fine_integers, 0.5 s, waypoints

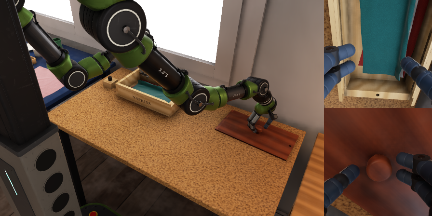R 662 -495 41, 0 0 -100, -77 64 1, 45, tips 0 -32 145, 12 30 146, -12 30 147. L 626 77 161, 0 0 -100, 100 0 0, 55, tips 0 37 146, 12 -36 147, -12 -36 147. Base. Camera -377 -662 863, 67 44 -60, 55 -83 0
66206,-49494,4079,13271,-28444,-78,4451,0,-3156,14526,1152,3006,14627,-1151,3003,14658,62628,7690,16130,22158,22210,-28,5548,0,3699,14563,1152,-3557,14652,-1152,-3560,14678,0,0,0

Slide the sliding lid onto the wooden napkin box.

66283,-49451,3561,13283,-28456,-42,3602,0,-2656,14526,1151,2605,14627,-1152,2502,14658,62619,7698,16140,22155,22207,-36,5623,0,3760,14565,1152,-3613,14656,-1151,-3617,14683,6,-1,0
